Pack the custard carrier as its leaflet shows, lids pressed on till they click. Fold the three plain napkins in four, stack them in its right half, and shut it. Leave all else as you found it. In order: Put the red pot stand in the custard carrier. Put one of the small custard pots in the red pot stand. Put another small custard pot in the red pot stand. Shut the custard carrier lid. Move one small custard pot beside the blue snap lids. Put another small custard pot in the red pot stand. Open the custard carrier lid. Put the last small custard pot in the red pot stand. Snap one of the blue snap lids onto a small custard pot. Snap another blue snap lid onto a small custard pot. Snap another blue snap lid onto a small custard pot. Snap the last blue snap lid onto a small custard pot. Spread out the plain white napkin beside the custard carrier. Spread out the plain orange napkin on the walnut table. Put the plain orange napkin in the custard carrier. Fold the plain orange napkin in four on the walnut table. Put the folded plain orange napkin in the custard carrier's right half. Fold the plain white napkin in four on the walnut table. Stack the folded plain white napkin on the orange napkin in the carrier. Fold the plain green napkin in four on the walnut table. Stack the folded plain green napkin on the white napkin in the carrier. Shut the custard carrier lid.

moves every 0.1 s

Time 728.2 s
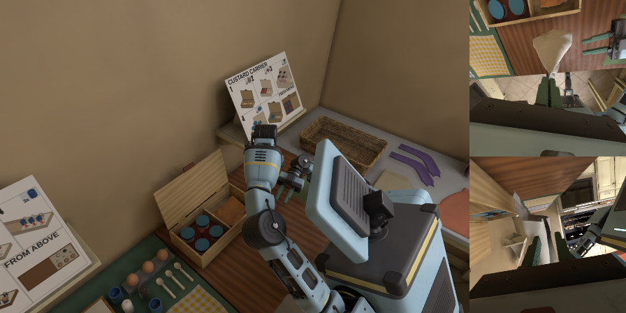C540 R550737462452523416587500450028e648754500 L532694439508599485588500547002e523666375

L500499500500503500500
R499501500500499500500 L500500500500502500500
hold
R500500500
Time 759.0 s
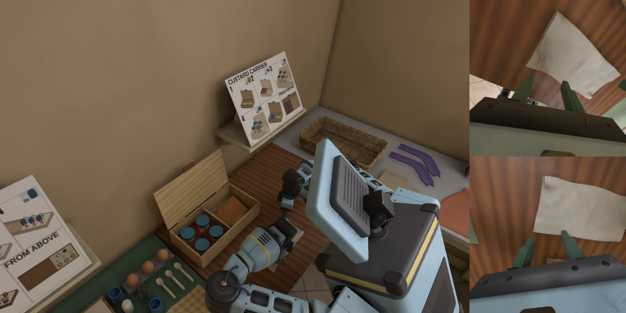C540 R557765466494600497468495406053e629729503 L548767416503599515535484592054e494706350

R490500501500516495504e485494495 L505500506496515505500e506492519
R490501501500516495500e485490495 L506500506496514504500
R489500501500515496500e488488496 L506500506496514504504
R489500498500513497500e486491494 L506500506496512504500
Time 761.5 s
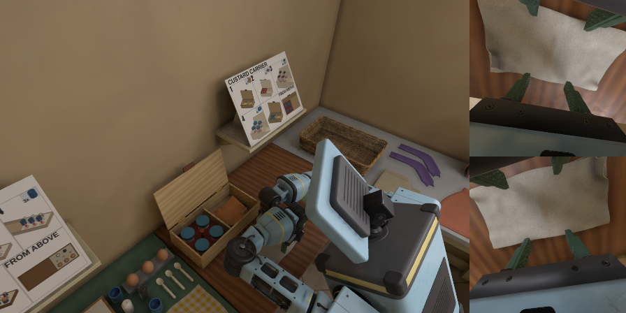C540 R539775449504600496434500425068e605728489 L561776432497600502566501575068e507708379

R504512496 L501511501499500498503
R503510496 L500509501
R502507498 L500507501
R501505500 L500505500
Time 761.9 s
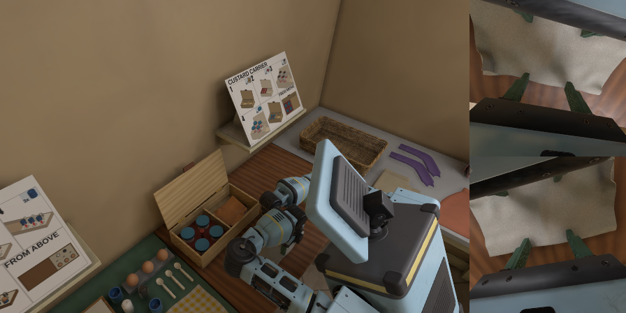C540 R541779447505600496434501425071e605731489 L561780433499600501566500575071e507710380

R500504500 L500503500
hold
R500500500499500500497
R500500500
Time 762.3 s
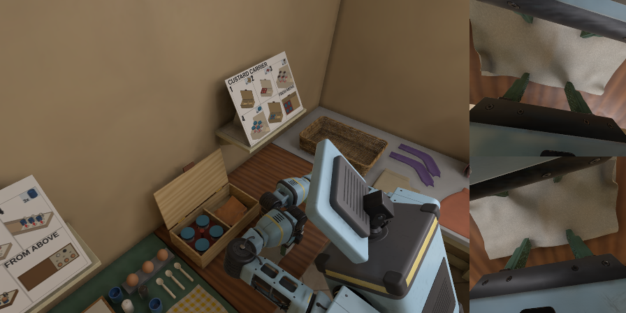C540 R541780447505600496434500425071e605731489 L561781433499600501566500575071e507711380

hold
hold
hold
R500501500 L500501500
R500502500500500500503 L500502500
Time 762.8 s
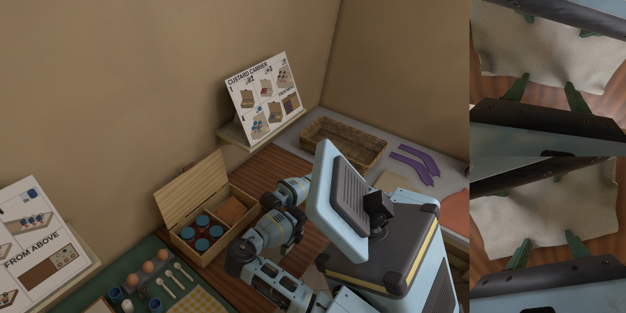C540 R541780447505600495434500425067e605732489 L561781433499600501566500575071e507711380

R500504500 L500503500
R500504500 L500503500
R500504500500500500497 L500503500
R500503500 L500503500
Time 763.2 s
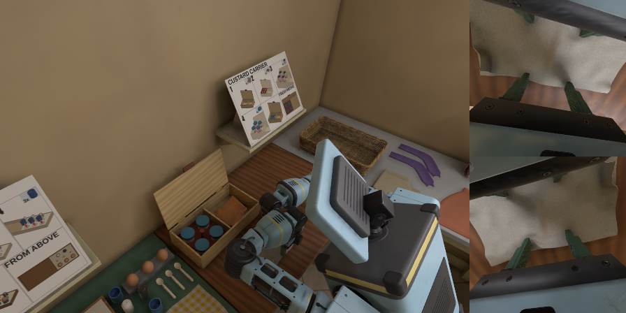C540 R541781447505600495434500425068e605732488 L561782433499600501566500575071e507712380

L500504500500500500497
R501504500 L499504500500500500508
hold
hold
R500504500500500499503
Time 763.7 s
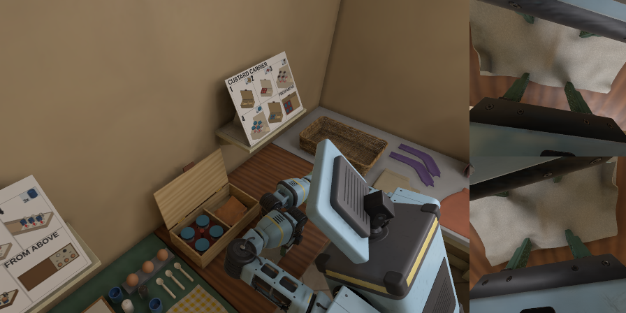C540 R541781447505600496434500425068e605732489 L561782433499600501566500575071e507712380

hold
L500504500500500500514
hold
L499504500499500500490
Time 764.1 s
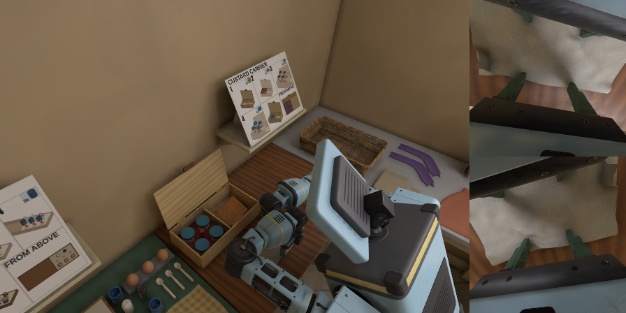C540 R541781447505600496434500425070e605732488 L561782433498600501566500575083e507712380

L499504500499500499490
L499504500500500499490
L499504499500500500500
hold
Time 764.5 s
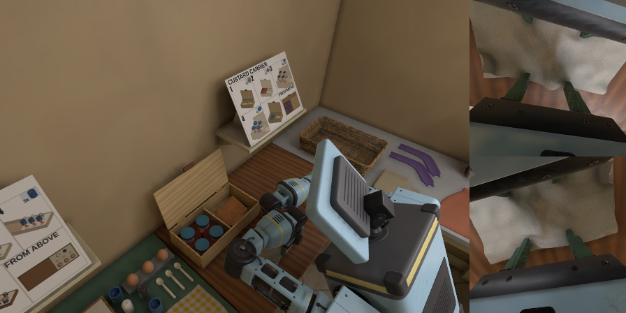C540 R541781447505600496434500425070e605732488 L561782433499600501566500575068e507712380

hold
hold
L500504500499500500500
R501504500500500500490 L500504499499500500490
L499503499
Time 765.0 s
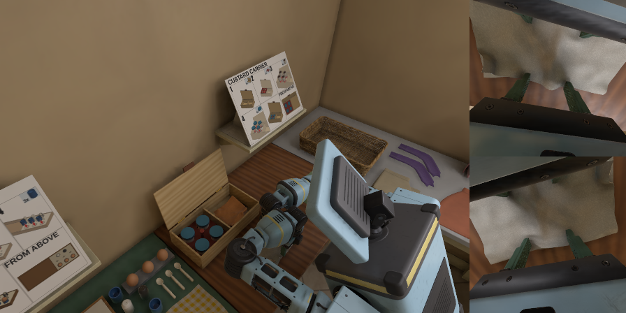C540 R541781447504600496434500425070e605732489 L561782433498600501566501575067e507712380

hold
R500503500
R500504500500500499490 L500504500499500500490
hold
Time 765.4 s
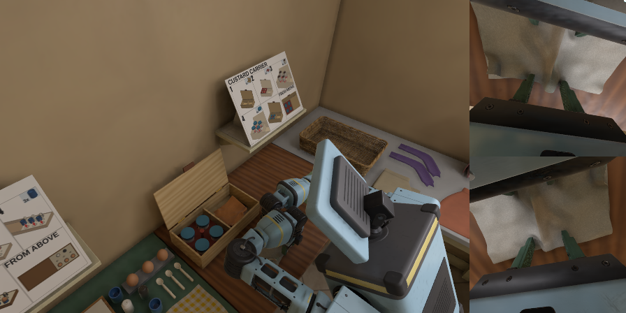C540 R541781447505600496434500425051e605732488 L561782433499600501566501575048e507712380

hold
L499503499
R500504501500500499490 L499503499499500500490
L499504500499500501490
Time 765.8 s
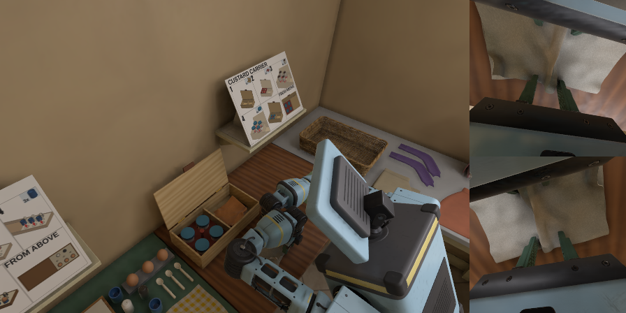C540 R541781447505600496434500425041e605732488 L561782433499600500566501575039e507712380

hold
hold
R501504500500501499490 L499503499500500500490
L499503499499500500490
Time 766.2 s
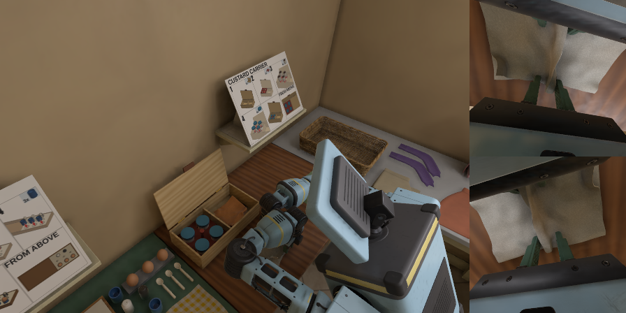C540 R541781447505600496434500425032e605732488 L561782433498600501566501575028e507712380

L500503500499500500500
L500504500
R501504501500500500490 L500504500500500500491
hold
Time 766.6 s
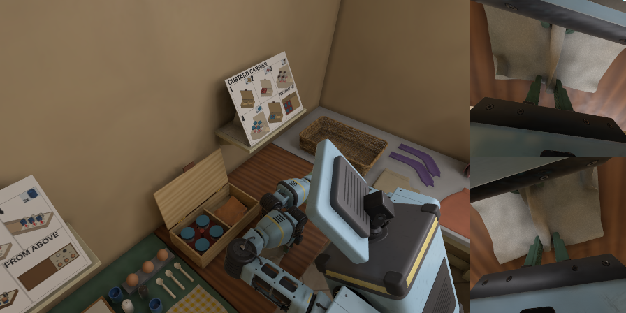C540 R541781447504600496434500425022e605732489 L561782433498600501566501575020e507712380

L499503500499500500500
R500504500
R500504500499500499490 L500504500499500500490
L500504500500500500490
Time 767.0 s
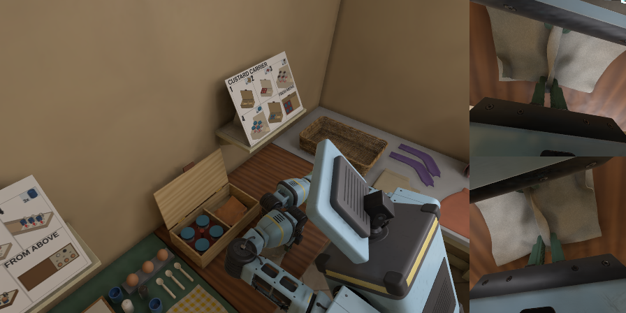C540 R541781447505600496434500425013e605732489 L561782433498600500566501575011e507712380

hold
L499503499
R500504500500500499494 L500503499499500500494
R500504500500500499494 L500503500499500500494
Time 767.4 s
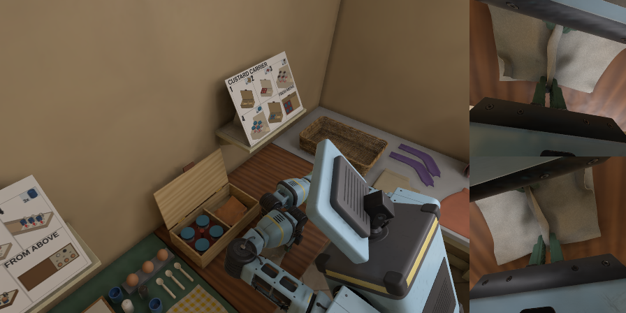C540 R541781447505600496433500425010e605732488 L561782433498600500566501575009e507712380

R500504500500500500495 L500504500500500500495
R500504501500499500495 L500504500500500499495
R500503501500499500495 L500503500499500499495
hold
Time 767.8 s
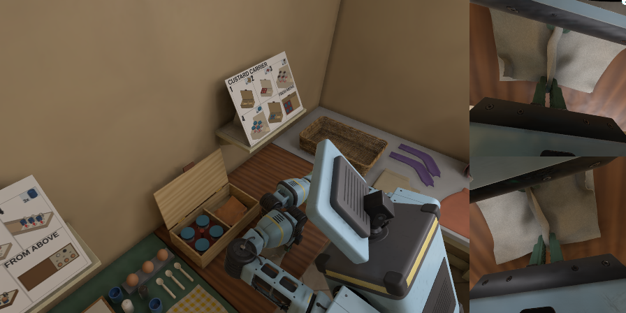C540 R541781447505600496434500425010e605732488 L561782433498600500566501575009e507712380

L500503500500500500500
hold
hold
R500500500 L500500500
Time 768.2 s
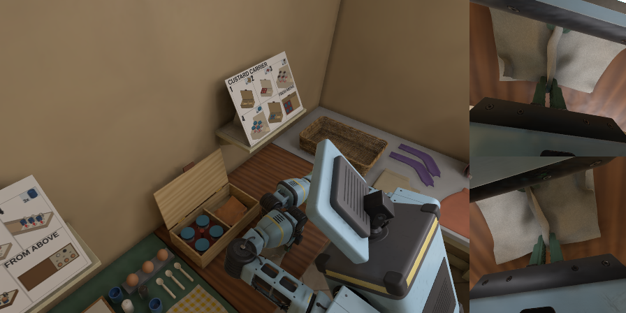C540 R541781447505600496434500425009e605732489 L561782433498600500566501575009e507712380

hold
hold
hold
hold
R499501501500500500515 L500501501500500500514
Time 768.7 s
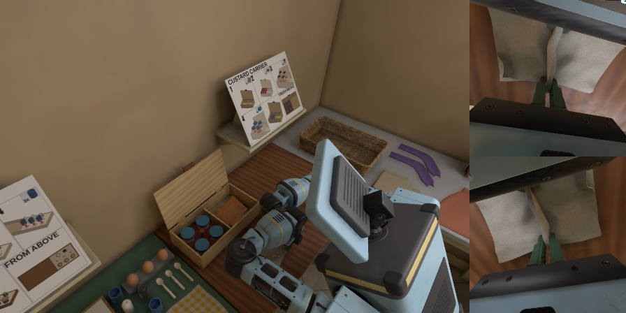C540 R541781447505600496434500425010e605732489 L561782433498600500566501575009e507712380

hold
R500501500500500500492 L500501500500500500494
R500501499500500500490 L500500500500500500490
R500501500500500500490 L499500500500500500491
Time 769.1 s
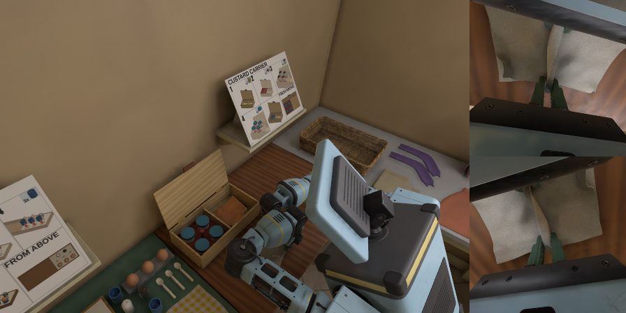C540 R541781447505600496434500425014e605732488 L561782433498600500566501575013e507712380

R500500500500500500493 L499501500500500500494
R500500500500500500493 L500501500500500500495
R500501500500500500495 L500500500500500500495
L500501500500500500495
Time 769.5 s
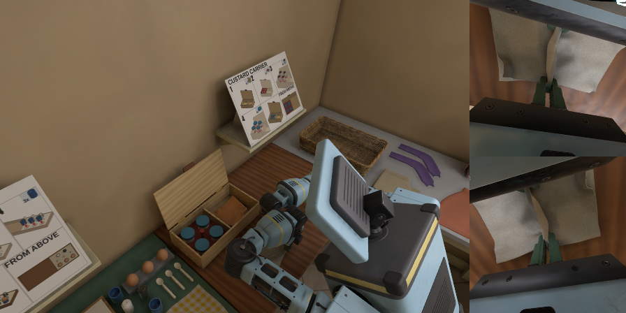C540 R541781447504600496434500425007e605732488 L561782433498600500566501575009e507712380

hold
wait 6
L500500500500500500514
L500500500500500500508
hold
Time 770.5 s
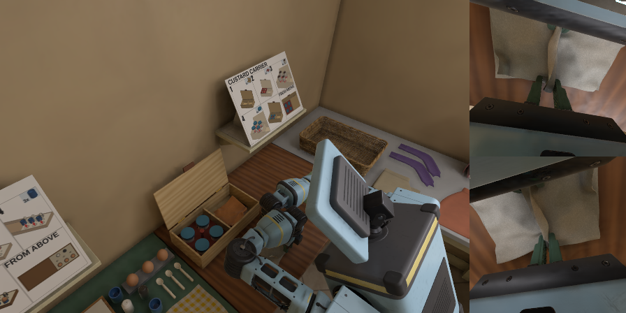C540 R541781447504600496434500425007e605732488 L561782433498600500566501575022e507712380

L500501500
hold
hold
L500501500500500500508
hold
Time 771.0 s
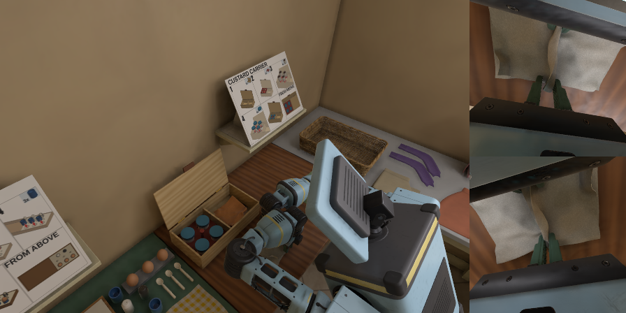C540 R541781447505600496434500425007e605732488 L561782433498600500566501575025e507712380

L500502500
hold
L500502500499500500508
hold
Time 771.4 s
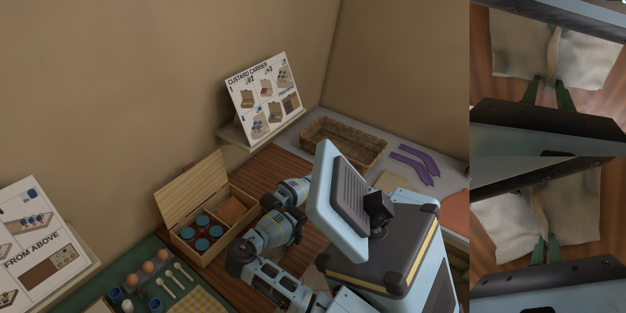C540 R541781447505600496434500425007e605732488 L561782433498600500566502575032e507712380

hold
hold
L500502500500500500508
hold
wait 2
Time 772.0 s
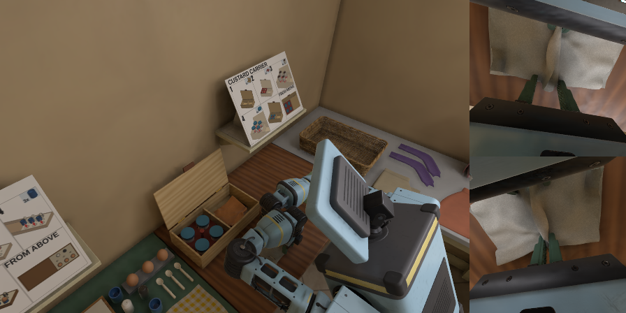C540 R541781447505600496434500425007e605732488 L561782433498600500566501575040e507712380

L500502500500500500508
hold
hold
hold
L500502500499500500508
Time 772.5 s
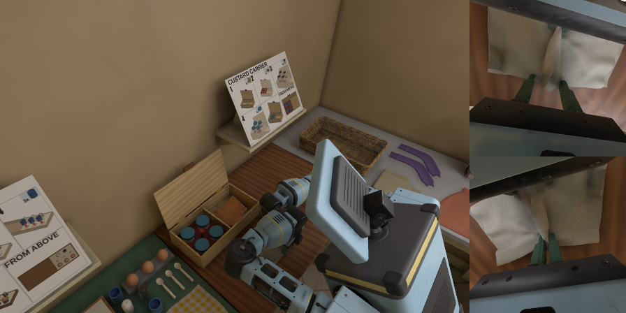C540 R541781447505600496434500425007e605732488 L561782433498600501566501575048e507712380

hold
hold
hold
L500502500500500500508
hold
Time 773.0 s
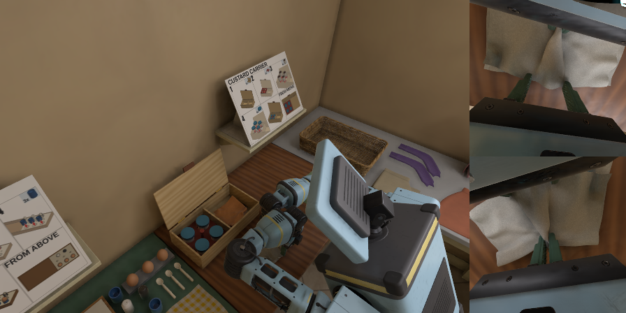C540 R541781447505600496434500425007e605732488 L561782433498600500566501575063e507712380

hold
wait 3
L500499500
L501498500
L501498502
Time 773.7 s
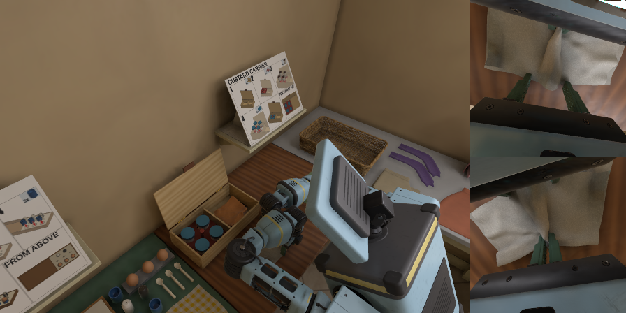C540 R541781447505600496434500425007e605732489 L561782433498600500566501575064e507712380

L501498504499500500503
L501500504
L501502503
L501504501
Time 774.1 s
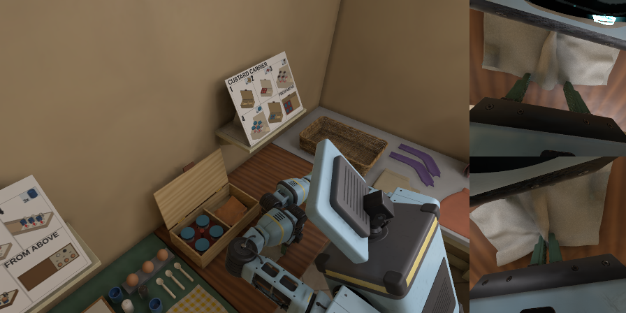C540 R541781447505600496434500425007e605732488 L561782434498600499566502575067e508712381

L500504500
L500502500500500500497
L500502500500500500490
hold
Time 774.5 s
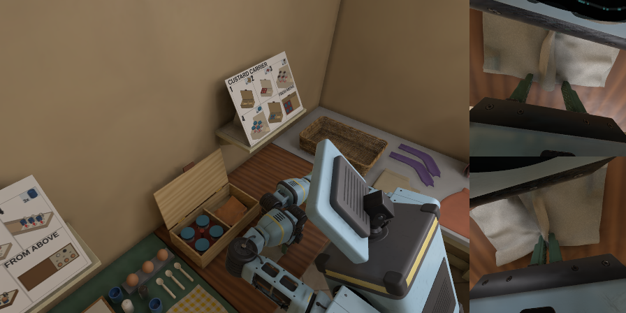C540 R541781447505600496434500425007e605732488 L561782435498600500566501575057e508712381

L499502499500500500509
hold
hold
hold
hold
L500503500
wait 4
L500504499
hold
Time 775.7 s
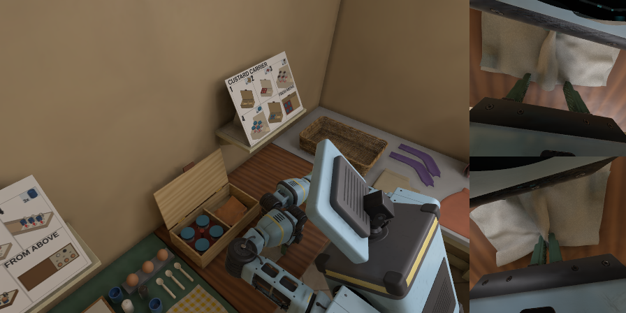C540 R541781447504600496434500425007e605732488 L561782434498600501566501575065e508712381

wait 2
L500503500499500500490
L500503500499500500490
L500504499499500500490
L500504499499500500503
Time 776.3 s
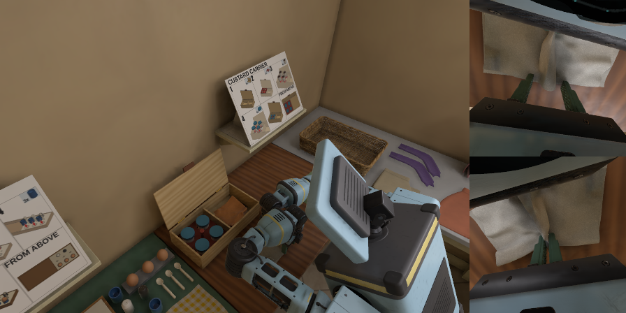C540 R541781447504600496434500425007e605732488 L561782435498600500566501575052e508712381

L500503499499500500497
L500504499499500500496
hold
L499503499
L499504499499500500491
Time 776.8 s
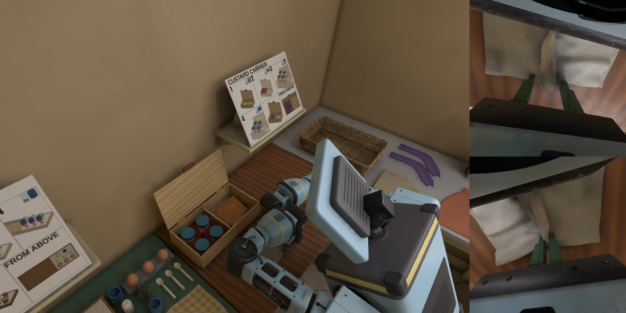C540 R541781447504600496434500425007e605732488 L561782435498600500566501575050e508713381

L500504499500500500490
hold
L499503499499500500500
L500504499499500500494
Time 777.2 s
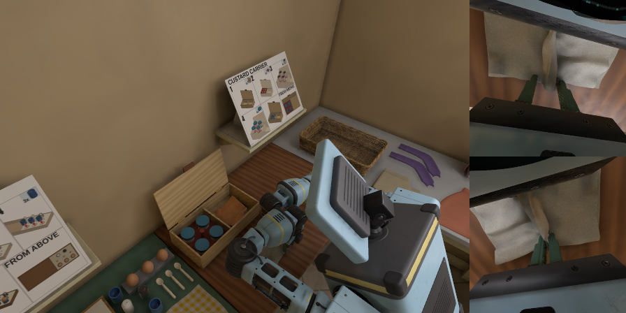C540 R541781447504600496434500425007e605732488 L561782434498600500566501575040e508713381

hold
hold
hold
L500503499499500500490
L500504499499500500490
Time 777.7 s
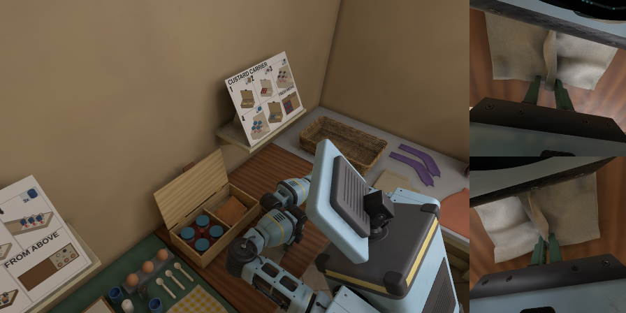C540 R541781447505600496434500425007e605732488 L561782434498600500566501575025e508713381

hold
hold
L499503499500500500494
hold
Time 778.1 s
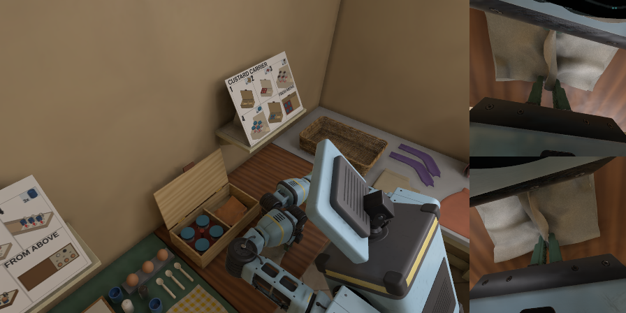C540 R541781447504600496434500425007e605732488 L561782434498600501566501575019e508713381

L500504500499500500500
hold
L500504499500500500490
L499503499500500500490
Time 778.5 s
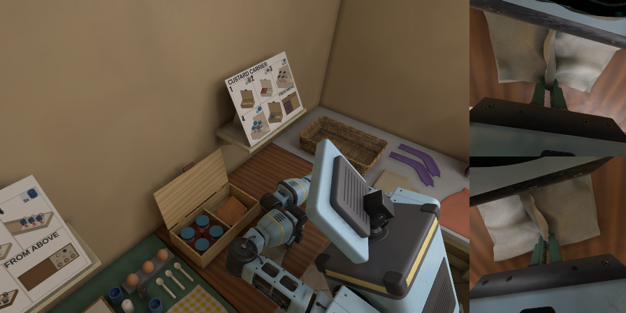C540 R541781447504600496434500425007e605732488 L561782434498600501566501575011e508713381

L499503499
hold
L500504500499500500495
L500504500499500500495
L500504499500500500495
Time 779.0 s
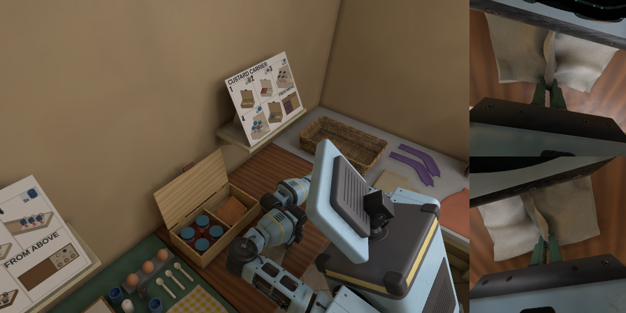C540 R541781447504600496434500425007e605732488 L561782435498600500566502575010e508713382

L499504499500500500495
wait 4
R500500500 L500502499
R500499500
R500498500 L500501500
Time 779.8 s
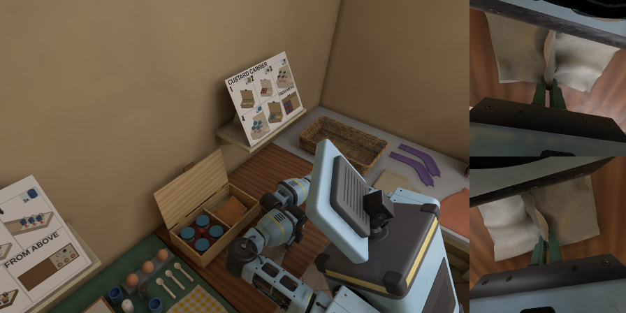C540 R541781447505600496434500425007e605732489 L561782434498600500566501575009e508712381

hold
R500499500 L500500500
R500499501
R500497501 L500498500
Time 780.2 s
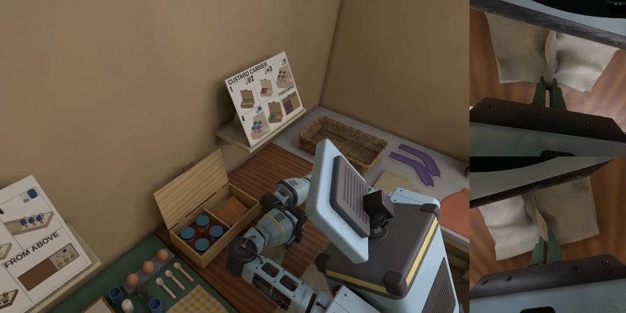C540 R541781447505600496434500425007e605732489 L561782434498600500566502575009e508712381

R500496500 L500496500
R500494500 L500493500
R500492500 L500491500
R500490500 L500490500
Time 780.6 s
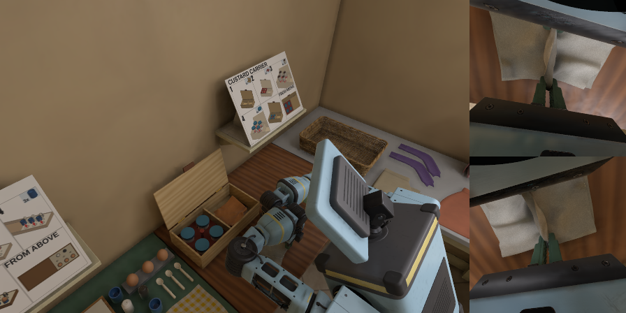C540 R541778447505600496434500425007e605731489 L561780434498600500566502575009e508711381

R500489500 L500490500
R500489500 L500490500
R500490499 L500490500
R500492500 L500492500
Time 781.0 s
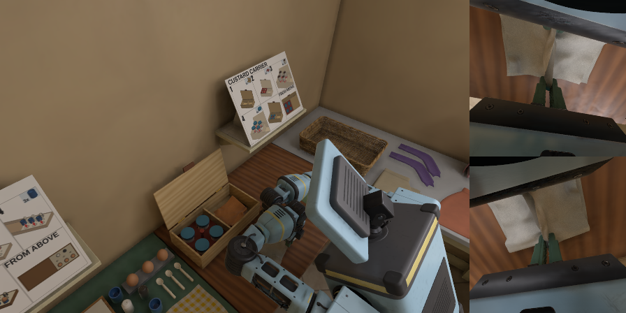C540 R541773447505600496434500425007e605728489 L561775434498600500566502575009e508709381

R500495500 L500495500
R500497500 L500497500
hold
L500499500
